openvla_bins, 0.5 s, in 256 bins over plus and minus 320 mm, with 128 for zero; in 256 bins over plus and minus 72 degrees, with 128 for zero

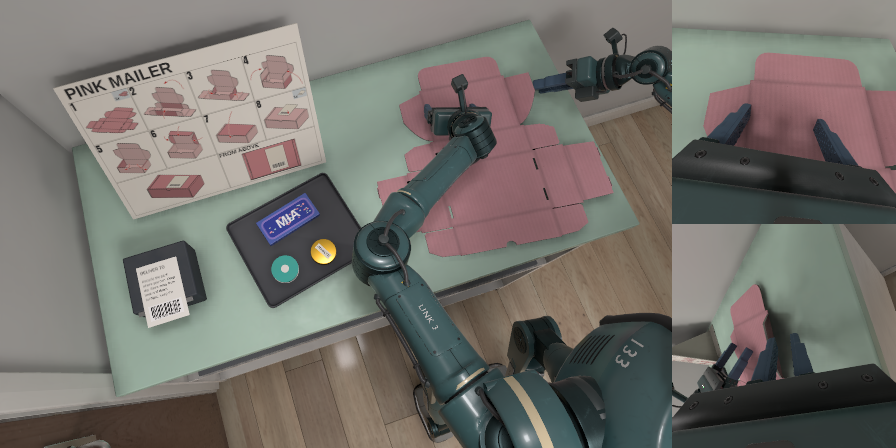R 450 -301 1056, -67 -2 74, 74 8 67, 19. L 250 -251 1060, -1 -45 89, 100 -1 0, 88. Base. Camera 958, 0 -30 -95

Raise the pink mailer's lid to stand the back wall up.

130 130 130 128 115 134 70 140 184 107 127 127 128 205 128 128 128
